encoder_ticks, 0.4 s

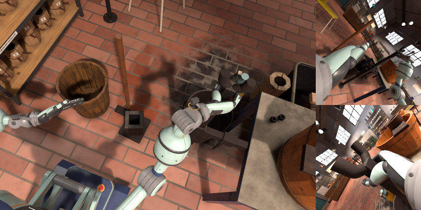R joints 83 24 -7 69 -14 -70 104, 745 -495 1041, 99 0 -11, 0 -100 -2, 32, tips 15 22 125, 21 68 126, 4 69 126, -12 72 122. L joints 98 64 -102 130 145 9 36, 468 46 800, -10 -100 0, -99 10 3, 28, tips 55 -104 75, 26 -140 101, 5 -154 102, -18 -145 97. Torso joints 13. Camera 291 -354 1719, 39 8 -92, 36 -93 7
2994,2320,1966,2830,1890,1248,3228,32,15,22,125,21,68,126,4,69,126,-12,72,122,3166,2775,892,3531,3698,2151,2459,28,55,-104,75,26,-140,101,5,-154,102,-18,-145,97,13

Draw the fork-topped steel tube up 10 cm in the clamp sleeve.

2994,2320,1965,2830,1890,1248,3228,19,15,30,125,21,65,126,4,60,126,-12,73,122,3166,2775,892,3531,3698,2151,2459,29,55,-104,75,27,-143,98,5,-154,102,-18,-145,97,13
